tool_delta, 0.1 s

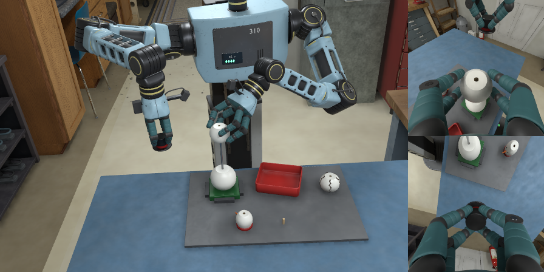R -167 605 918, 0 100 0, 28 0 -96, 9, tips 19 -13 130, 19 12 129, -19 7 129, -19 -7 129. L -10 638 986, -68 57 -46, -56 1 83, 38, tips 19 27 131, 19 -27 131, -19 -31 131, -19 31 131. Camera 863, -5 55 83, 100 8 0

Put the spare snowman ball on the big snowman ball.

R500500500500500500491t499515493i505475486m506486493r506513493 L482499512500500500485t500497500i500504499m500507498r500493499
